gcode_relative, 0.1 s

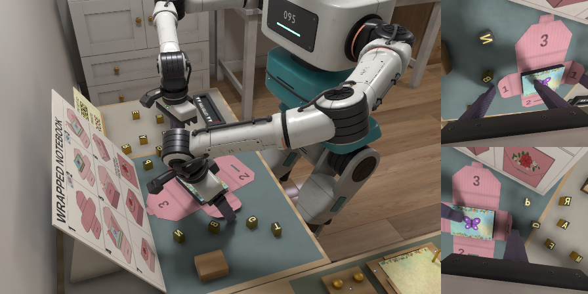R 470 -14 32, 0 2 -100, 14 -99 -2, 0. L 468 195 26, -40 -18 -90, 14 -98 13, 106. Base. Camera 787 789 721, -38 -69 -62, -88 48 0

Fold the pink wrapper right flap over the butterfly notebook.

T1 G91 G1 X-0.3 Y4.5 Z-6.6 A-0.6 B0.0 C0.2 S0.0
T2 G91 G1 X0.0 Y0.0 Z0.0 A0.0 B0.0 C0.0 S106.6
